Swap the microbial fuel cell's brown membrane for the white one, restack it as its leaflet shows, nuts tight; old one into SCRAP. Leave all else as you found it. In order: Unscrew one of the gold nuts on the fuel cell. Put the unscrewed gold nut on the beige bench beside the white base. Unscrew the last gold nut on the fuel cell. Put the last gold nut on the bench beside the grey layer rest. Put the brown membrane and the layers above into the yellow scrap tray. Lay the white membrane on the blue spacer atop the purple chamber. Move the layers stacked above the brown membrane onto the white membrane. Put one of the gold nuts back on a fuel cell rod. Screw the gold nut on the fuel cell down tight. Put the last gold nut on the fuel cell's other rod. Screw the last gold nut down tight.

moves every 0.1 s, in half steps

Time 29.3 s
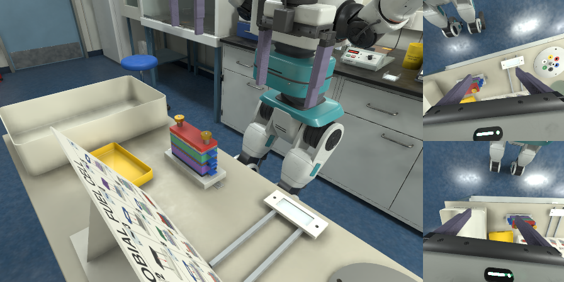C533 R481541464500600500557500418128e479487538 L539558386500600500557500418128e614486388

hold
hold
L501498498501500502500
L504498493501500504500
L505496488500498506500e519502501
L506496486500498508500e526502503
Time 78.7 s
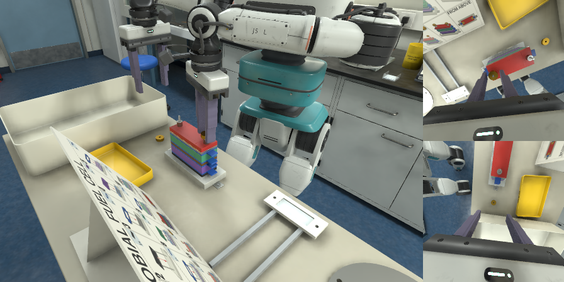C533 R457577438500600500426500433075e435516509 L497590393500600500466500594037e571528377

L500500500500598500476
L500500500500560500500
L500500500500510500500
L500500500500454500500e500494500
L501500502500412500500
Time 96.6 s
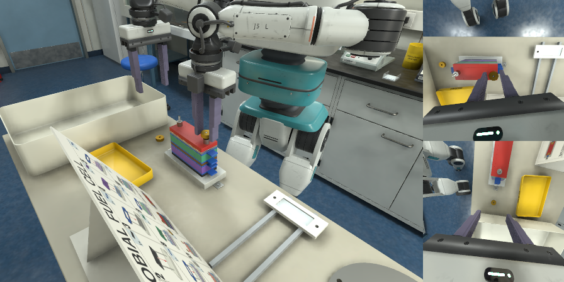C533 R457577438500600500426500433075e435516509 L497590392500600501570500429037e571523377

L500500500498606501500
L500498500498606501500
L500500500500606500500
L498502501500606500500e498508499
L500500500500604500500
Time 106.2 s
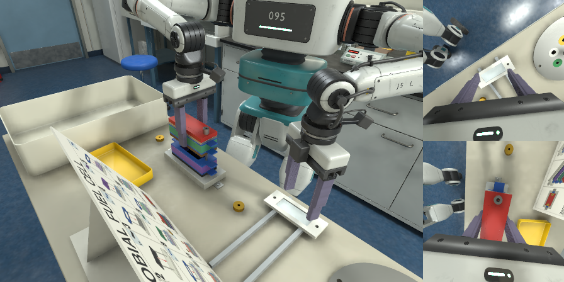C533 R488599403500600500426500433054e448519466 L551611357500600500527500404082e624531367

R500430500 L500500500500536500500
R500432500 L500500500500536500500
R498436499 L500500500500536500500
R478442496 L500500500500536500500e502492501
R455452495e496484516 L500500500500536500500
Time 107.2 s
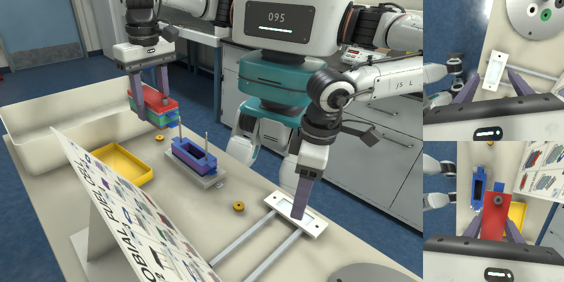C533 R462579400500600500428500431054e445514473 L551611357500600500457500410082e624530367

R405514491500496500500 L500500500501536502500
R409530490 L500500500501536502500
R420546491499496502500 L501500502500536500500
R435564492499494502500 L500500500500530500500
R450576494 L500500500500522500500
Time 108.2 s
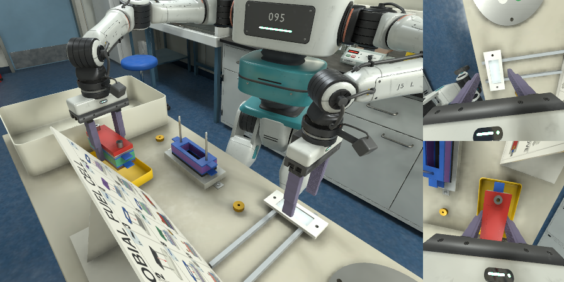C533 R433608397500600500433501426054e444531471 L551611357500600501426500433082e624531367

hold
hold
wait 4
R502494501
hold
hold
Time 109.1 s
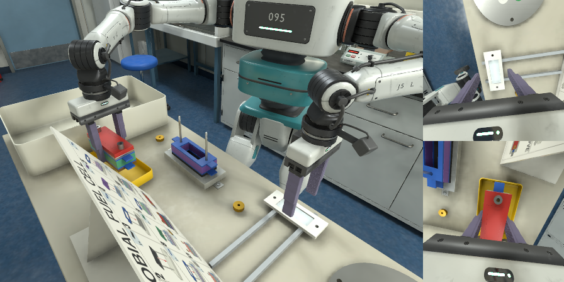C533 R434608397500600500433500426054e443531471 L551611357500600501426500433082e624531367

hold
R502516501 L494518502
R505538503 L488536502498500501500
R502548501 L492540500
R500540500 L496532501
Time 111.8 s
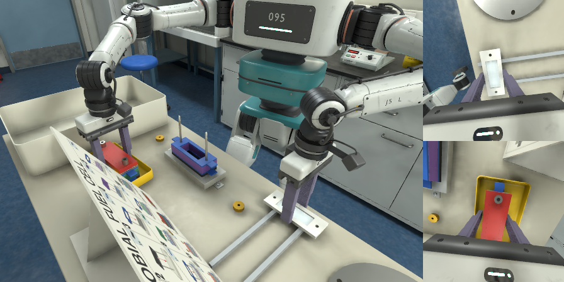C533 R434620397500600500433500426065e444537470 L549619357500600500426500433053e622535367

hold
hold
hold
R500500500500500500473 L499486502
L495468506
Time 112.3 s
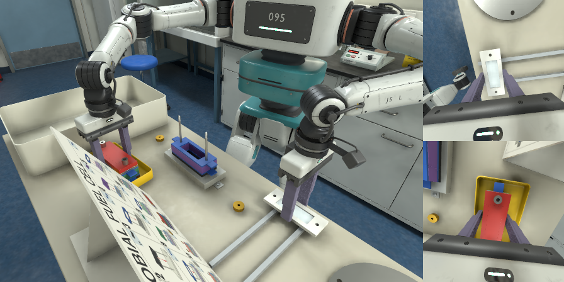C533 R434620397500600500433500426065e444537470 L549617357500600500426499433053e622535367

L490448507e494474500
L485432511e487466500
L479418515e485464500
L477410520e482462501
Re500492500 L466412527e467460502
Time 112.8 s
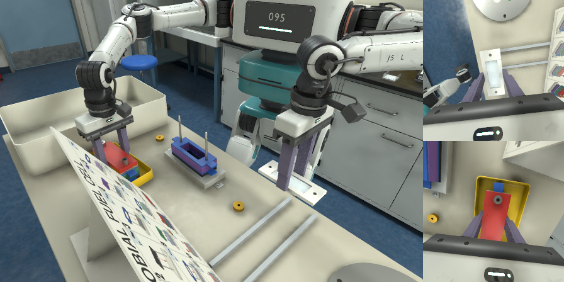C533 R434620397500600500433500426054e444537470 L543596362499600499426499433053e619526367

L455420532e457460503
L444434542
L433448549
R500492500 L426464554
R500480500 L423480557
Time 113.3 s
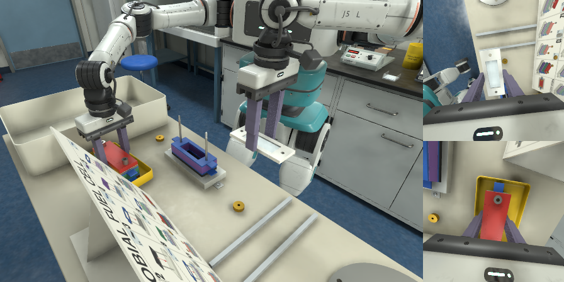C533 R434620397500600500433500426054e444536470 L528582373500600500426500433053e602517368

R500462500 L422492559e417488517
R500448500 L422496561e417486523
R502428499 L420498560e418492527
R504414499 L420500560e418500531
R511406501 L422500559e419500537
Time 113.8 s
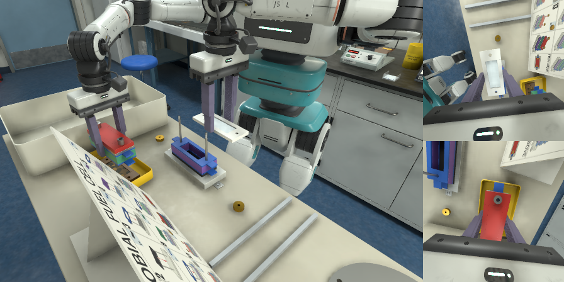C533 R435602397500600500433500426054e443528472 L503580391500600500426500433053e579515375

R520406502 L424500559e423500542
R522414504500506500500 L432502552e432500544
R522428504500510500500 L444508542
R518446503500512500500 L464516526
R513462500500512500500 L485520513
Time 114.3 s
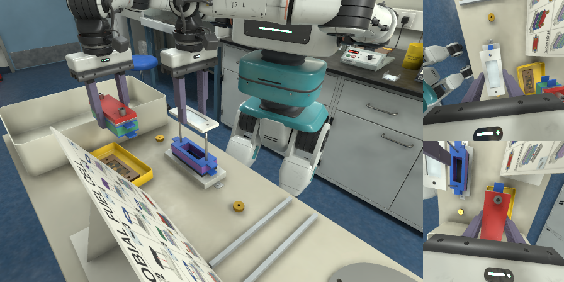C533 R440583398500600500427500432054e444518473 L488583403500600500426500433053e562516386

R508482500 L497514503
R502492499500502500500
R500496500 L500500500
hold
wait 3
L501502502
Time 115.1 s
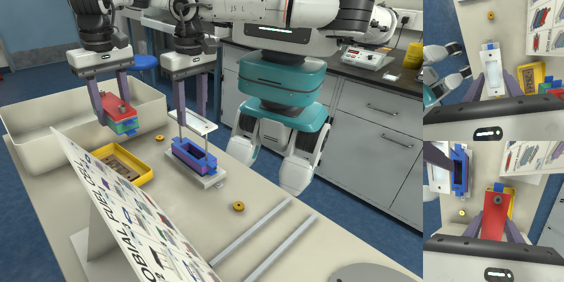C533 R440581398500600500426500433054e444518473 L488584403500600500426500433053e561517386

L499506502
L499516502
L501524502
L502526501
L502524499
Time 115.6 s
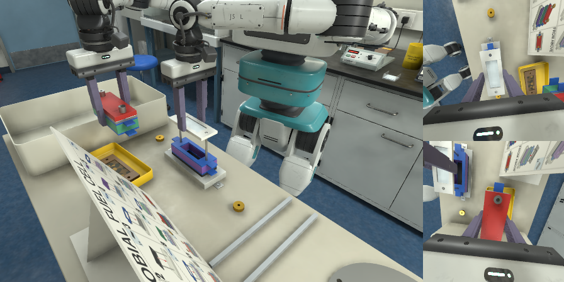C533 R440582398500600500426500433054e444518473 L488589403500600500426500433053e561520385

L500514500
L500504500
hold
hold
L500514500
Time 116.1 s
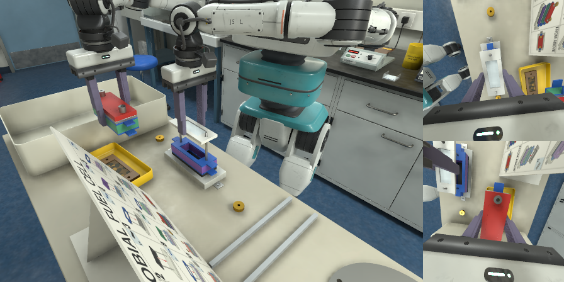C533 R440582398500600500426500433054e444518473 L488591403500600500426500433053e561521385

L500530500
L501544502
L501550502e496518499
L502550499
L502542499500500500500
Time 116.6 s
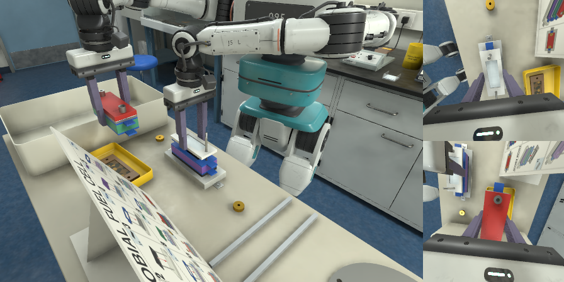C533 R440581398500600500426500433054e444517473 L488604403500600500426500433053e560526385

L500532500
L500520500500500500523
L501510502
hold
L500502500
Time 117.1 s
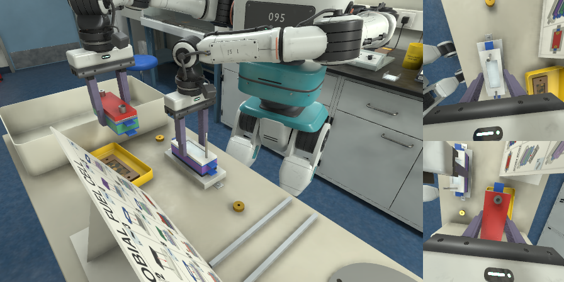C533 R440582398500600500426500433054e444517473 L488608403500600500426500433069e560529385

hold
hold
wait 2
L500496500
L500482500
L500464500
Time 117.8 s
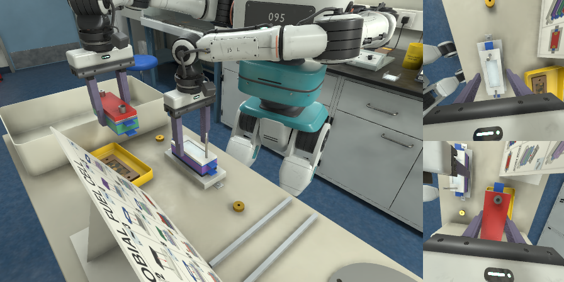C533 R440582398500600500426500433054e444517473 L488606403500600500426500433076e560529385

L502440499
L502420499500498500500e505458503
L506410494500490500500e507446504
L514412483500480500500
L530440460500472500500
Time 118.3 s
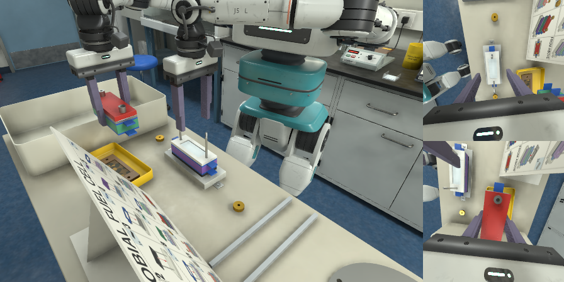C533 R440582398500600500426500433054e444517473 L490584400499600500433499426076e563517384

L548472437502466499500
L557494424502462499500
L558506422499462498500
L558514422499462498500e560500469
L558520424500462500496e560504471
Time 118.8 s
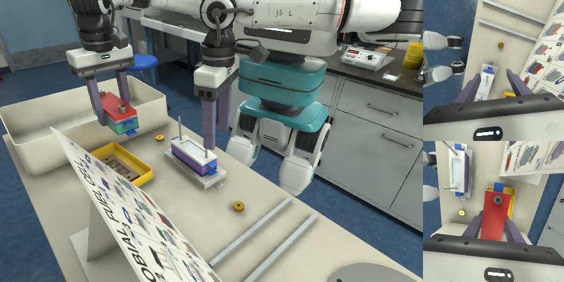C533 R440581398500600500426500433054e444517473 L505584379500600500464500407076e579516375

L555530427500464500500e555512475
L549546433500464500489
L540564446499462498500
R502496501 L532578459499462498492
R513496502 L520582471500462500500
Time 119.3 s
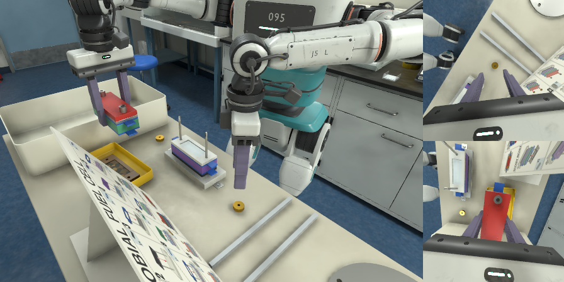C533 R441582398500600500426500433054e444517473 L517601364500600500500500400057e590523369

R528494504 L510578484498464501497e503532495
R548494506 L505560494498470501500e498518499
R565494508 L500538500500470500500
R582492509502500499500 L501518502500444500500
R597492508 L501506502498414501500
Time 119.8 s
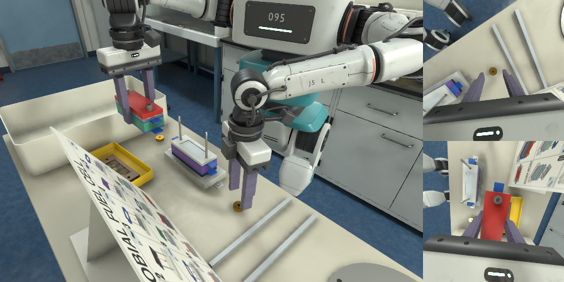C533 R458581400500600500426500433054e444516474 L517613362500600500544500410054e590529368

R602494511 L502500499498402501500e500496500
R602492511 L502500499500400500500
R595492511 L500498500501398502500e498490501
R585496510 L501498502501406502500
R563504508 L501498502500442500500
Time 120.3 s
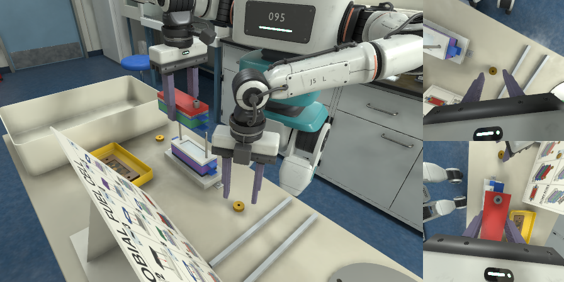C533 R484580403499600500426500433054e448512469 L518613362500600500598500479054e590528369

R543510506 L500500500
R521518502
R506522500
R500520500
R498516501
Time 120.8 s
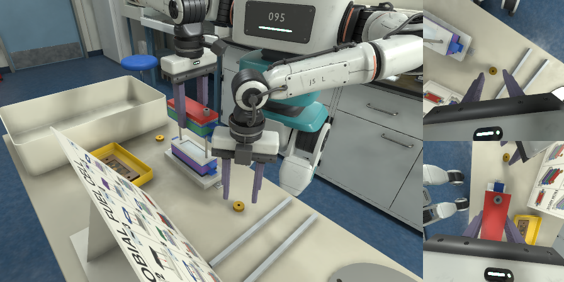C533 R488586403500600500426500433054e449514467 L518613362500600500598500482054e590528369

R501508502
R501500502
R500496500
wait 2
R500500500
R499504498
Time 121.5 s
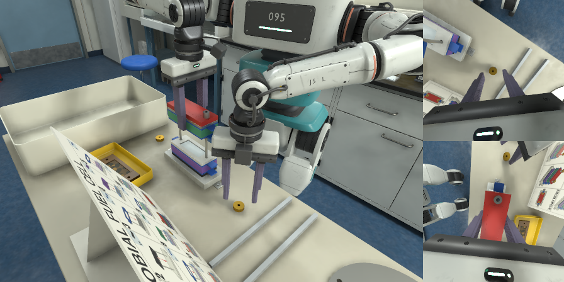C533 R488588403500600500426500433054e449515467 L518613362500600500598500482054e590528369

R500508500
R502510499
R500512500
R500512500
hold
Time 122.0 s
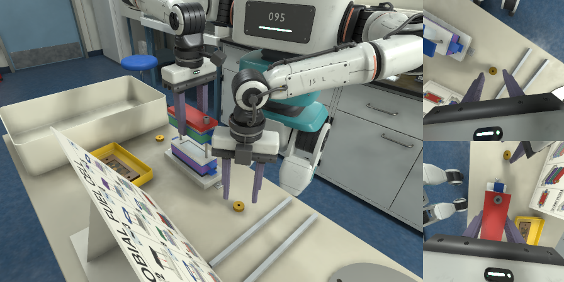C533 R488592403500600500426500433054e449517466 L518613362500600500598500482054e590528369

hold
hold
hold
R500510500e501496502
R500524500
R500526500
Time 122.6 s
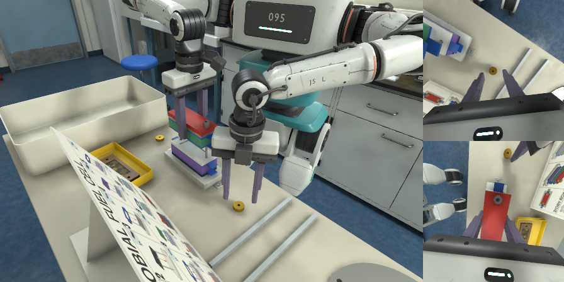C533 R488595403500600500426500433054e449518466 L518613362500600500598500482054e590528369

R501522502
R501510502498500501500
R500500500
hold
hold
R500502500
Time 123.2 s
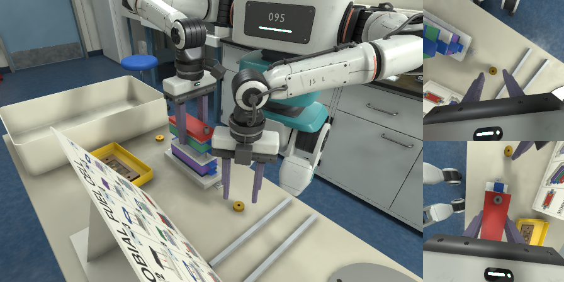C533 R488598403500600500426500433054e449519466 L518613362500600500598500482054e590528369

R500508500
R500506500
hold
hold
R502500499 L499512502500500500494
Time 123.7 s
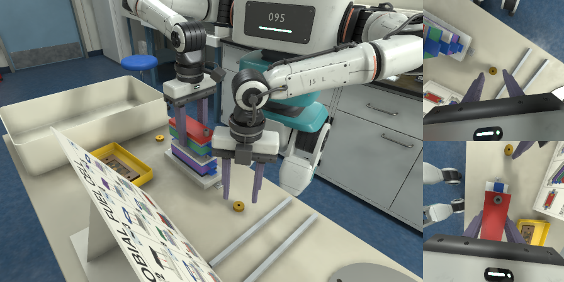C533 R488600403500600500426500433054e448520466 L518613362500600500598500482054e590528369

R502504499 L499524502500500500492
R500512500 L499532502
R501520502 L500534500
R501522502 L500530500
R500516500 L500522500
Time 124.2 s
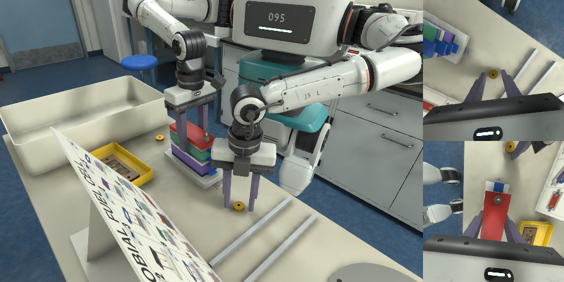C533 R488605403500600500426500433054e448523465 L517621363500600500598500482046e589532369

R500506500 L500512500
Le496494501
hold
hold
R500498500
R500502500500500500522 L500498500500500500467
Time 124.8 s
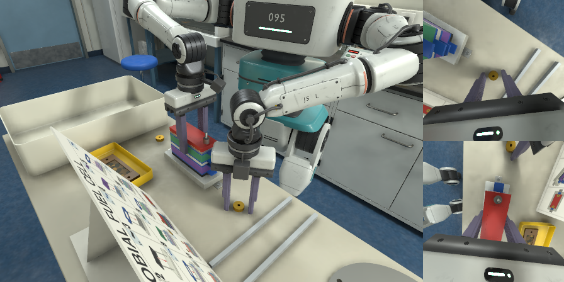C533 R488606403500600500426500433054e448523465 L517623363500600500598500482046e588532369

hold
hold
hold
hold
hold
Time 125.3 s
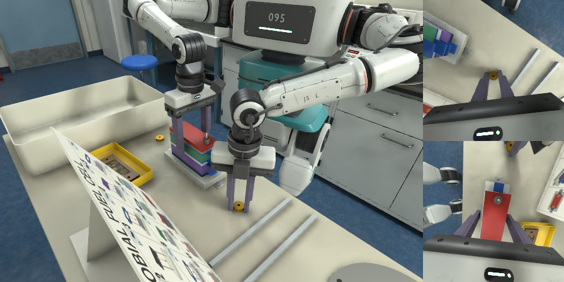C533 R488606403500600500426500433076e448524465 L517623363500600500598500482026e588532369

hold
hold
R500492500 L500492500
R500478500 L500476500
R500458500 L500450500
R501440502 L502426499
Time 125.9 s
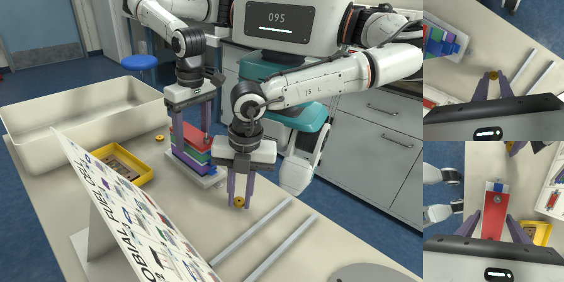C533 R488601403500600500426500433076e448521466 L517617363500600500598500482026e589530369

R501430502 L508410498500494500500
R501428502 L513402496500484500500e521448502
R500438500 L519400492500476500500e522446504
R498456501 L526400490502468499500e531450505
R500476500 L531406486502464499500e531456505
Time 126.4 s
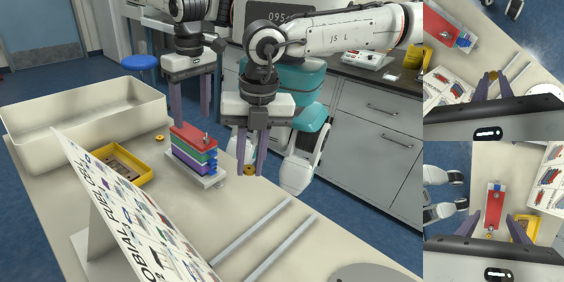C533 R488584403500600500426500433076e449514468 L522590361499600500600501500026e596516369

L535416483500462500500e533460507
L531434486499466498500
L524456491501472498500
L513474494500482500500
L505490496500492500500
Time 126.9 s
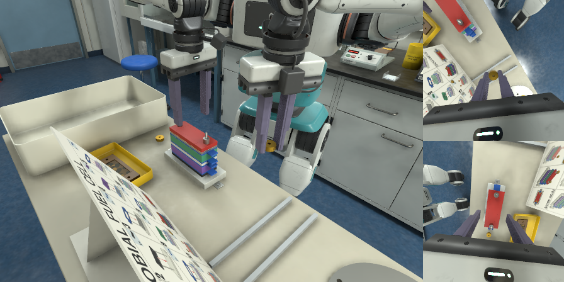C533 R488583403500600500426500433076e449513468 L529574358500600500596500528026e603509371

R500500500
hold
hold
hold
R488500514500496500500 L491502511500492500500
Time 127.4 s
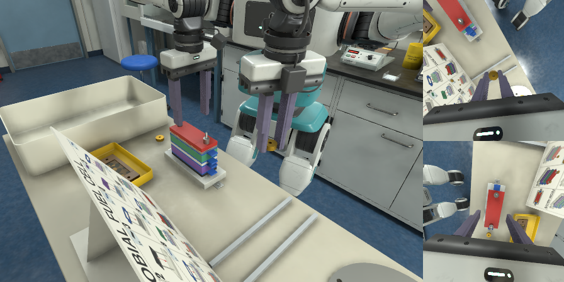C533 R488583403500600500426500432076e449513468 L529574358500600500595500530026e603509371

R471500530500492500500 L480504523500482500500
R454498549500488500500 L465506538500474500500
R441500566500484500500e460502575 L454508549500470500500
R433502575500484500500e461502585 L445510560500468500500
R431506577502484499496 L437510569500468500500
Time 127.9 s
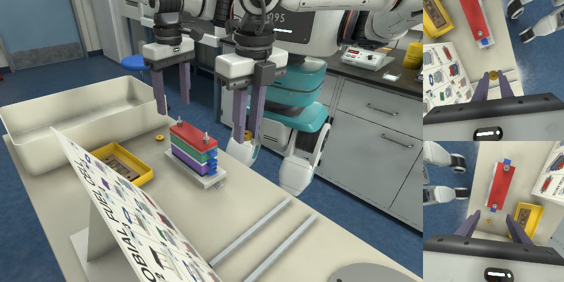C533 R473583420500600499436499423076e440514485 L517576371501600500584500555026e593507373

R433522575502484499500 L431512575501468502500e434488524
R437542569502484499489 L431512575501466502500
R448562557502484501500 L437510569498466501500
R463580543501484502485 L445512560500468500500
R478590525500484500500 L459516544501472502500
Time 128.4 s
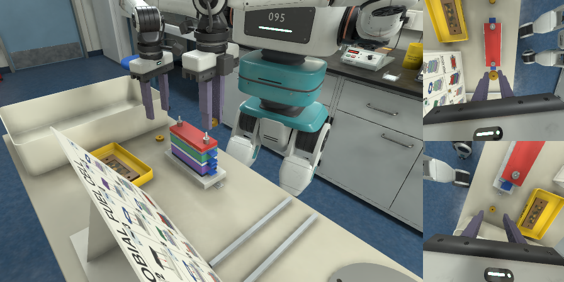C533 R459600436500600500449500414057e433523505 L500580390501600500563500578026e575506381

R489588512500484500497 L473522527501480502500
R495568504501486502500 L489526512501490502500
R498544501501490502500 L497526503
R502520499500494500500 L500524500
L502520499500500500500e498502501
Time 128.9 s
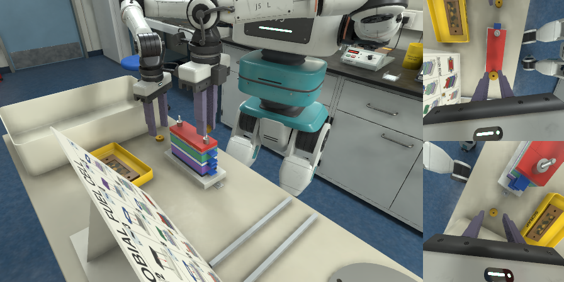C533 R458613437500600500458500409054e433530506 L497587392500600500557500582026e571509381

R499500498e500492500 L502512499
hold
hold
hold
L500508500
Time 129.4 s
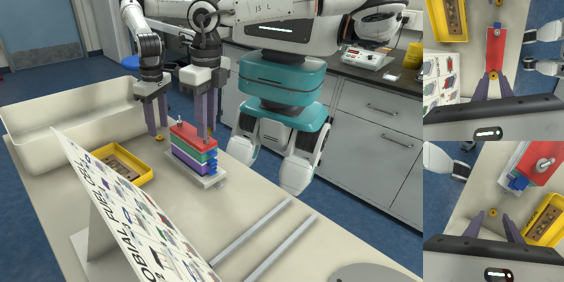C533 R458613436500600500458500409054e433529505 L497588392500600500557500582026e571508382

L500516500500508500500
L498512501500544500500
L498504501500584500500
L498500501500602500500
L501500502500604500500e501512496
